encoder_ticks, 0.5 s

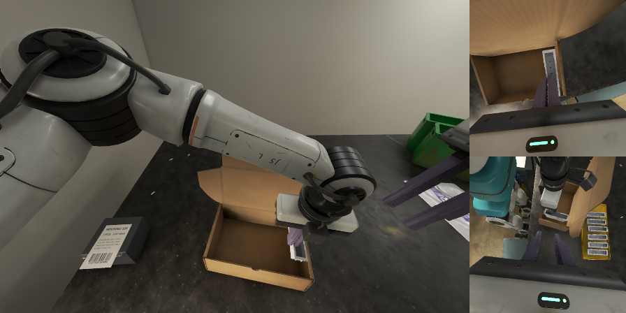R joints 127 88 -100 116 -51 97 -51, 321 -301 286, 0 49 -87, 100 -3 -1, 34. L joints 115 -16 -108 88 -72 68 88, 347 -149 128, 14 -2 -99, -18 -98 0, 3. Torso joints 386. Base. Head 0 37. Camera 156 -1 530, 80 0 -60, 0 -100 0
3496,3046,908,3365,1465,3149,1472,34,3353,1870,821,3054,1227,2818,3046,3,386,0,0,2048,2047,2465

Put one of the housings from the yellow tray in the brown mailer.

3442,2736,852,3144,1402,3052,1759,14,3211,1852,783,3035,1085,2807,3093,0,387,0,0,2048,2048,2465
